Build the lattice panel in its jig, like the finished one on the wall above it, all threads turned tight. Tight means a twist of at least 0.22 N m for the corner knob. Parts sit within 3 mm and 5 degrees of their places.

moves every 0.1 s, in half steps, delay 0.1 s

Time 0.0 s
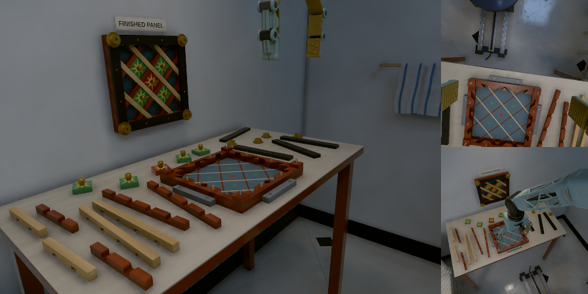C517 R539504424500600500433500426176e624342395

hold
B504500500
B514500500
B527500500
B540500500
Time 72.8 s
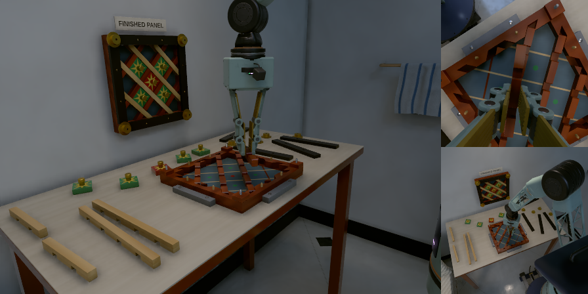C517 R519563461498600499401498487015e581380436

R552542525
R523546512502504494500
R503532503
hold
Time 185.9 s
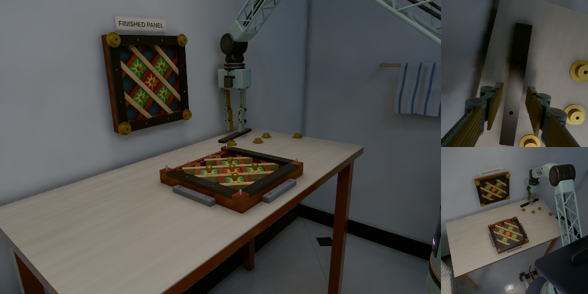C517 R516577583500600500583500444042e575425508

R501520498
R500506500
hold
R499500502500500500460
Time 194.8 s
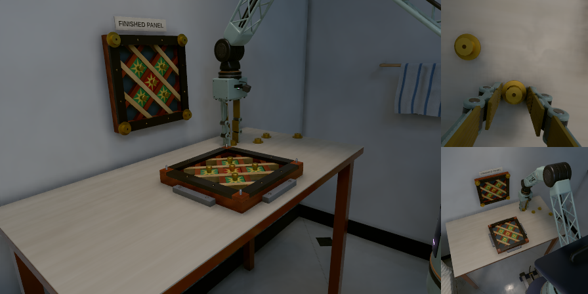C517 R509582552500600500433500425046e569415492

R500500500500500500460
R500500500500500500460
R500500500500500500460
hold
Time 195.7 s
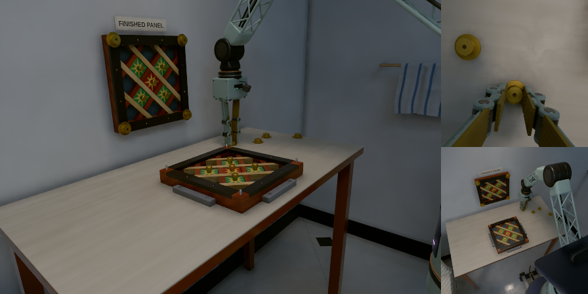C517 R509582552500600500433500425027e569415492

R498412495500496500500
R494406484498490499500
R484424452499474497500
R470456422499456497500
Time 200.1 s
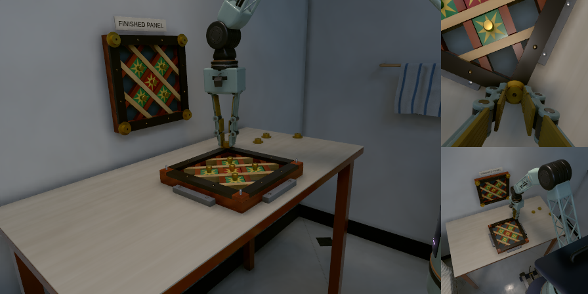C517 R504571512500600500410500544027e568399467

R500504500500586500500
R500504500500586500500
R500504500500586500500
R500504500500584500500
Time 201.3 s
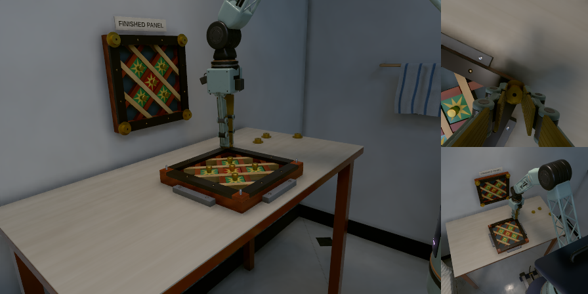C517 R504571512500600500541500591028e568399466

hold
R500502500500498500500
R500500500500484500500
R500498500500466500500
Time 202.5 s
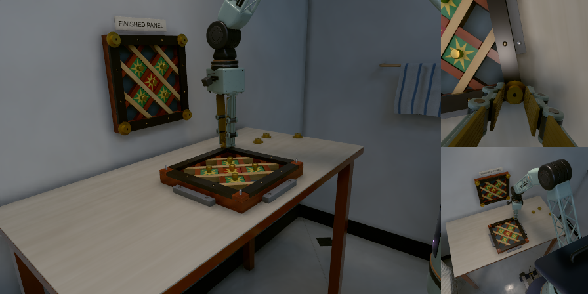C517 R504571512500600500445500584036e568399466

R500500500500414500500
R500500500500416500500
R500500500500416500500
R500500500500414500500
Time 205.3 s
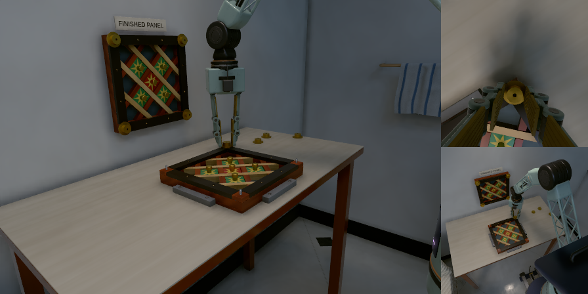C517 R504571512500600500599500515036e568399466

hold
hold
hold
hold
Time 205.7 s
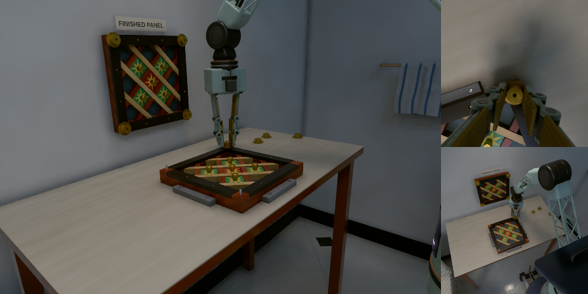C517 R504571512500600500594500535028e568399466

hold
hold
hold
R500500500500534500500
R500500500500566500500
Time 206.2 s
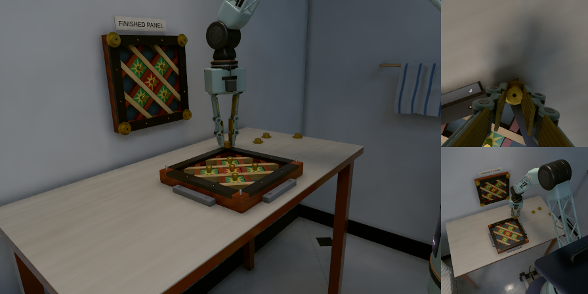C517 R504571512500600500594500533027e568399466

R500500500500582500500
R500500500500584500500
R500500500500584500500
R500500500500582500500
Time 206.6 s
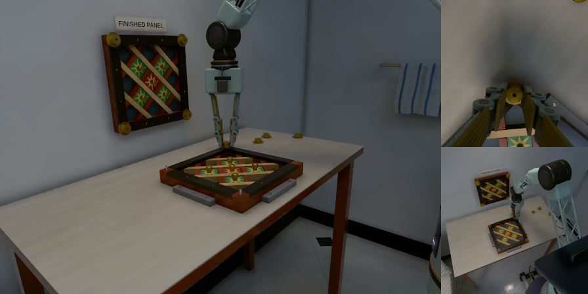C517 R504571512500600500598500482027e568399466

R500500500500582500500
R500500500500582500500
R500500500500582500500
R500500500500584500500
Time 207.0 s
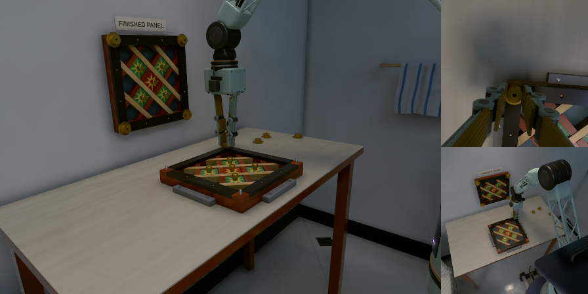C517 R504571512500600500565500424027e568399466

R500500500500584500500
R500500500500582500500
R500500500500582500500
R500500500500582500500
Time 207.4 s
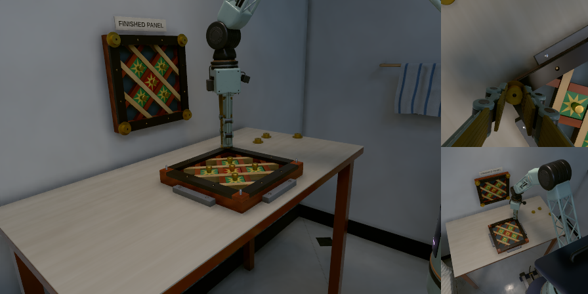C517 R504571512500600500511500401027e568399466

R500500500500584500500
R500500500500584500500
R500500500500584500500
R500500500500582500500
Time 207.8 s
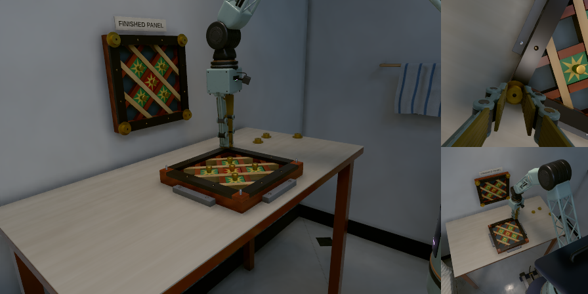C517 R504571512500600500458500409027e568399467

R500500500500582500500
R500500500500582500500
R500500500500584500500
R500500500500584500500
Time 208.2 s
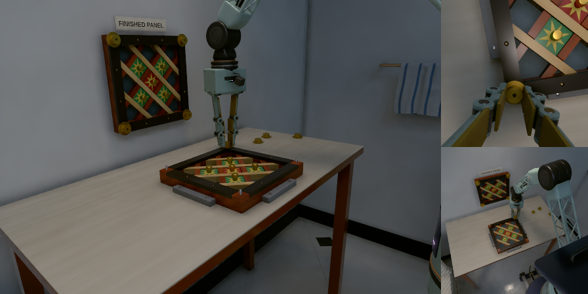C517 R504572512500600500411500455027e568399466

R500500500500582500500
R500500500500582500500
R500500500500582500500
R500500500500584500500
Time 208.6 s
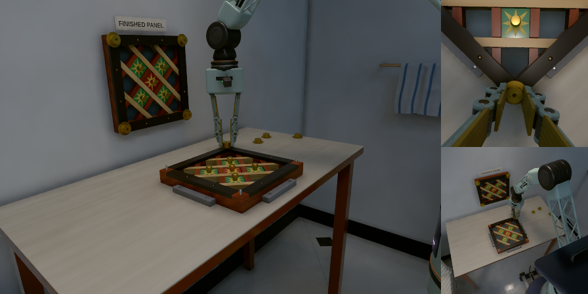C517 R504572512500600500400500507027e568399466

R500500500500584500500
R500500500500582500500
R500500500500582500500
R500500500500582500500
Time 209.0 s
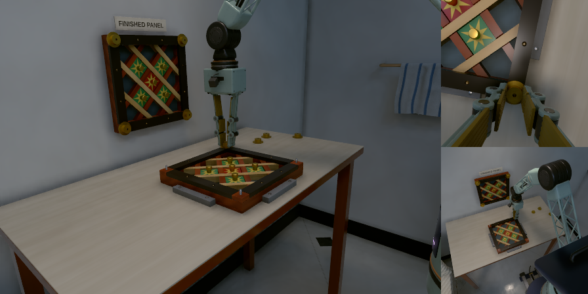C517 R504572512500600500422500563027e568399466

R500500500500582500500
R500500500500584500500
R500500500500584500500
R500500500500582500500
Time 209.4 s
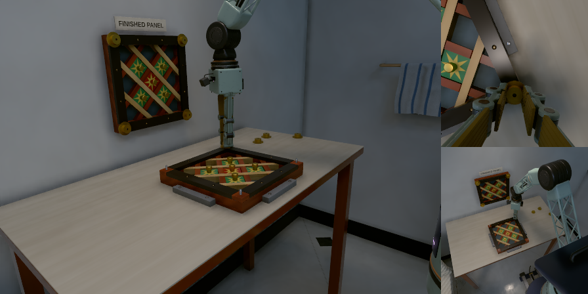C517 R504572512500600500479500598027e568399466

R500500500500582500500
R500500500500570500500
R500500500500554500500
R500500500500532500500
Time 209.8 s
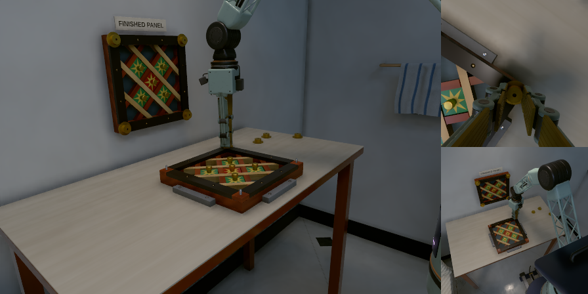C517 R504572512500600500532500595027e568399466

R500500500500512500510
R500500500500502500509
hold
hold
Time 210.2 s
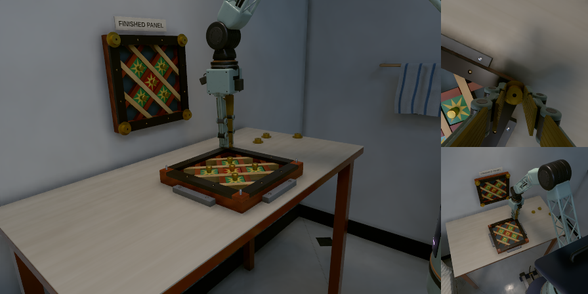C517 R504572512500600500542500591036e568399466

R500500500500498500500
R500500500500486500500
R500500500500472500500
R500500500500450500500
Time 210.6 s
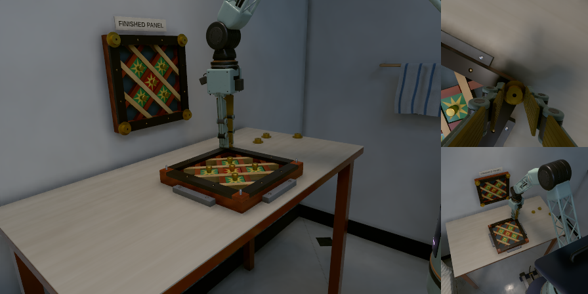C517 R504572512500600500535500593036e568399466

R500500500500430500500
R500500500500420500500
R500500500500418500500
R500500500500418500500
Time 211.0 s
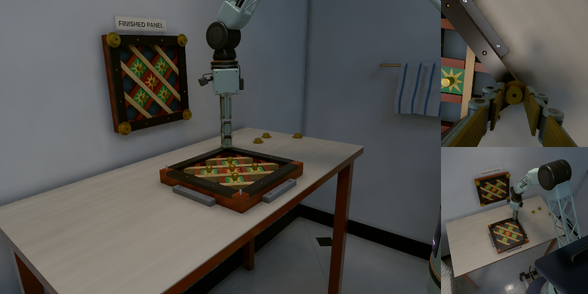C517 R504572512500600500486500599036e568399466

R500500500500416500500
R500500500500418500500
R500500500500418500500
R500500500500418500500
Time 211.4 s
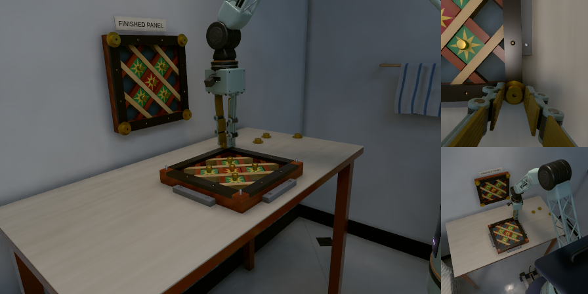C517 R504572512500600500438500578036e568399466

R500500500500418500500
R500500500500418500500
R500500500500418500500
R500500500500418500500
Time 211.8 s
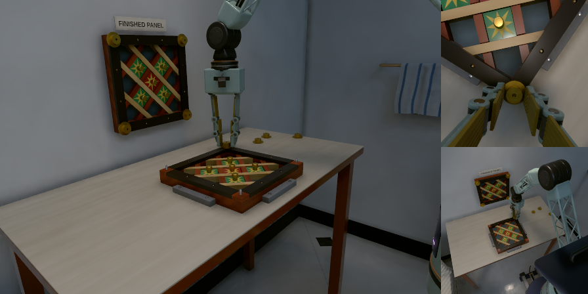C517 R503572512500600500402500522036e568399466

R502500501501418498500
R502500501501418498500
R500500500500418500500
R500500500500418500500
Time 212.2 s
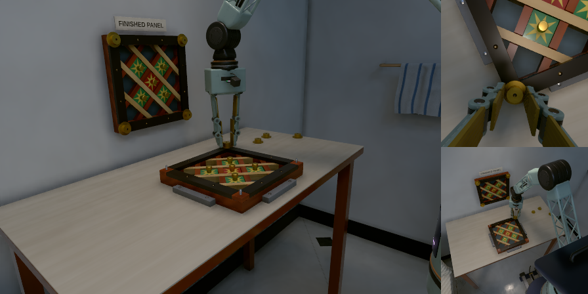C517 R504572512500600500407500463036e568399466

R500500500500418500500
R498500499500418500500
R500500500500418500500
R500500500500418500500
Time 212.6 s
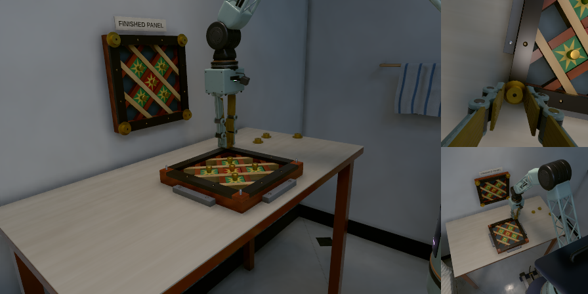C517 R504572512500600500445500417036e568399466

R500500500500418500500
R500500500500418500500
R500500500500418500500
R500500500500418500500
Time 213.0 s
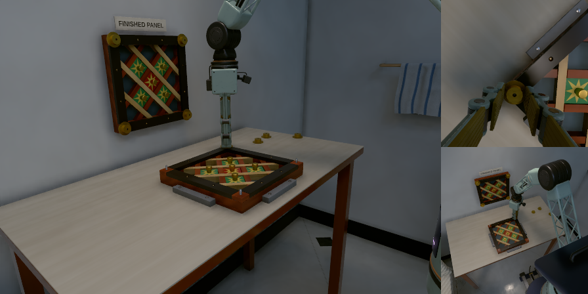C517 R504572512500600500502500400036e568399466

R500500500500418500500
R500500500500418500500
R500500500500418500500
R500500500500418500500
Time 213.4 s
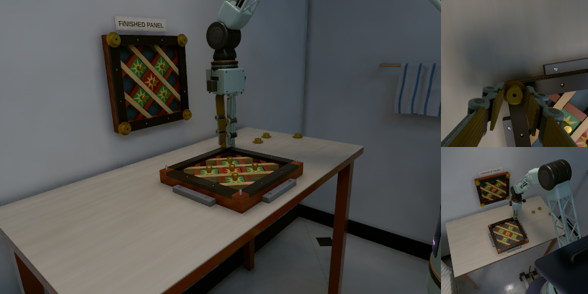C517 R504572512500600500558500418036e568399467

R500500500500418500500
R500500500500418500500
R500500500500418500500
R500500500500418500500
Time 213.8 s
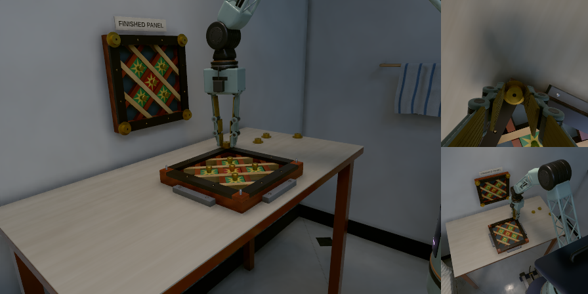C517 R504572512500600500594500465036e568399467

R500500500500418500500
R500500500500418500500
R500500500500418500500
R500500500500418500500
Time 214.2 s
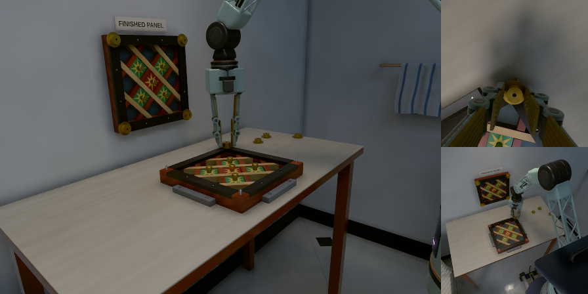C517 R504572512500600500597500525036e568399467

R500500500500428500500
R500500500500446500500
R500500500500468500464
R500500500500486500500
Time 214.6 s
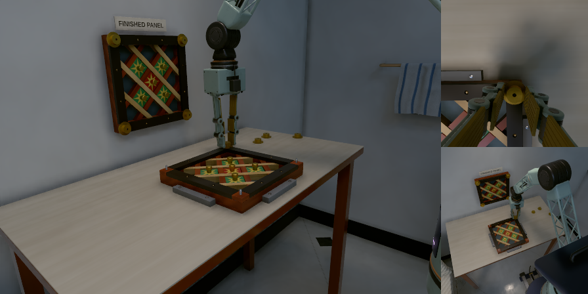C517 R504572512500600500575500566036e568399467

hold
hold
hold
hold
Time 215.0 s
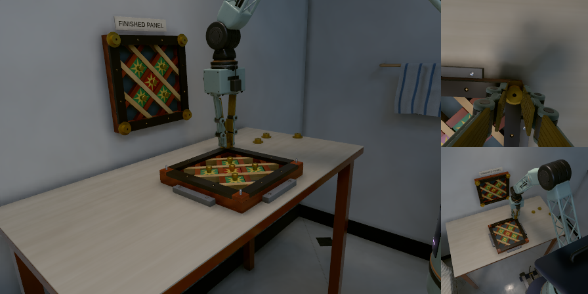C517 R504572512500600500573500568025e568399466

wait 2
R500500500500534500500
R500500500500568500500
R500500500500584500500
R500500500500584500500
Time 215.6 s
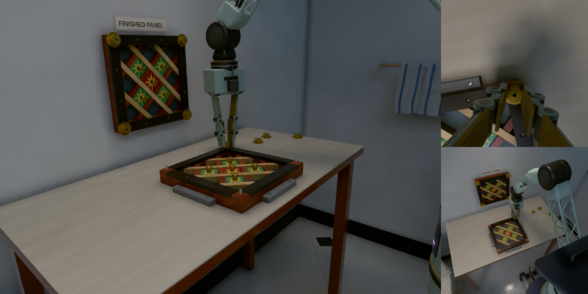C517 R504572512500600500591500542025e568399467

R500500500502584501500
R500500500502584501500
R500500500500584500500
R500500500500584500500
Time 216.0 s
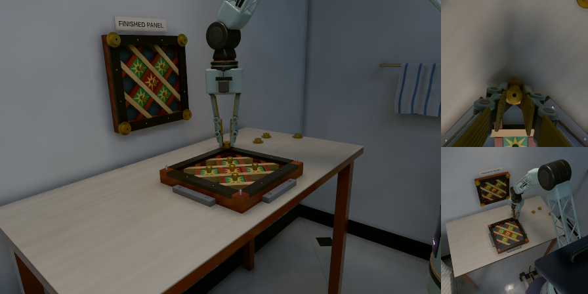C517 R504572512500600500600500490025e568399466

R500500500500582500500
R500500500500584500500
R500500500500584500500
R500500500500584500500
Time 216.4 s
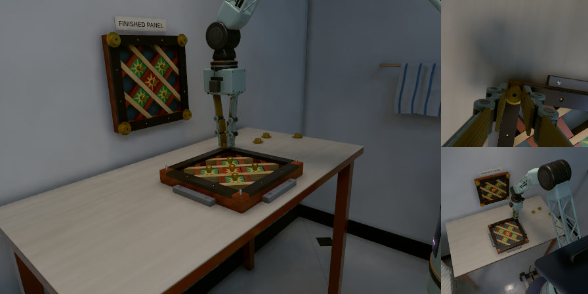C517 R504572512500600500570500429025e567399466

R500500500500582500500
R500500500500584500500
R500500500500584500500
R500500500500584500500
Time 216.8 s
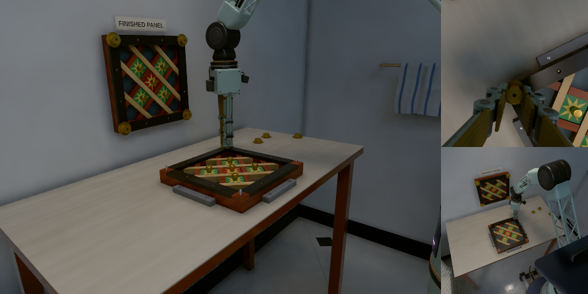C517 R504572512500600500517500401025e567399466

R500500500500584500500
R500500500500584500500
R500500500502584501500
R500500500502584501500
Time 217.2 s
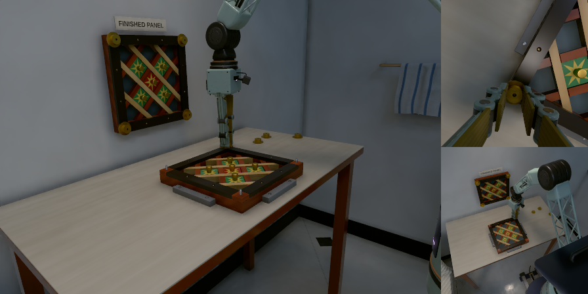C517 R504572512500600500457500410025e567399467

R500500500500584500500
R500500500500582500500
R500500500500582500500
R500500500500584500500
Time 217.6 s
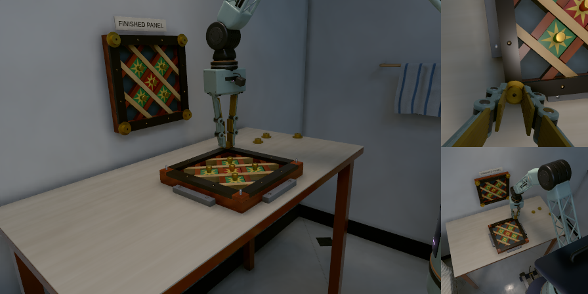C517 R504572512500600500413500450025e568399466

R500500500500584500500
R500500500500584500500
R500500500500584500500
R500500500500584500500
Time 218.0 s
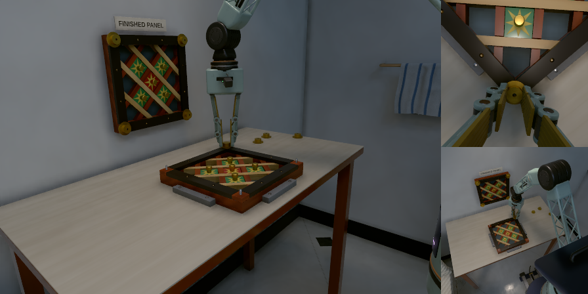C517 R504572512500600500400500502025e568399467

R500500500500584500500
R500500500500584500500
R500500500500584500500
R500500500500584500500
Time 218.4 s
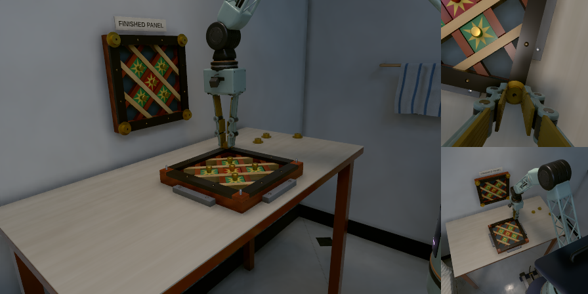C517 R504572512500600500424500565025e568399467

R500500500500584500500
R500500500500584500500
R500500500500582500500
R500500500500584500500
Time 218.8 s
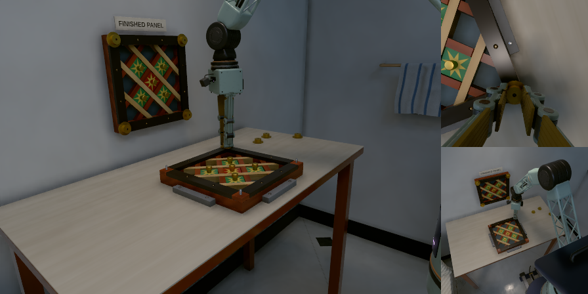C517 R504572512500600500468500595025e568399467

R500500500500584500500
R500500500500574500500
R500500500500558500500
R500500500500536500500
